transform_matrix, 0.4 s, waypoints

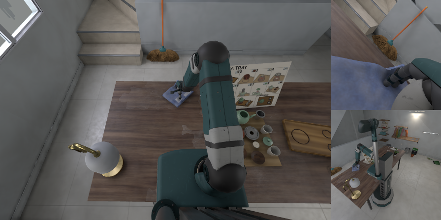R 628 77 25, -2 0 -100, 99 10 -2, 93, tips 17 -8 122, 20 94 127, 4 106 126. Base. Head 0 60. Camera 6 173 848, 50 0 -87, 0 -100 0
matrix: -0.103 0.995 -0.020 0.628 0.995 0.103 0.001 0.077 0.003 -0.019 -1.000 0.025; gripper: 0.093; thumb: 0.017 -0.008 0.122; index: 0.020 0.094 0.127; middle: 0.004 0.106 0.126
base: 0.000 0.000 0.000
head: 0.002 1.047

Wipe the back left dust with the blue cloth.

matrix: 0.079 0.996 -0.038 0.621 0.997 -0.079 0.007 -0.032 0.004 -0.038 -0.999 0.022; gripper: 0.092; index: 0.019 0.094 0.127; middle: 0.003 0.106 0.126
head: 0.011 1.044
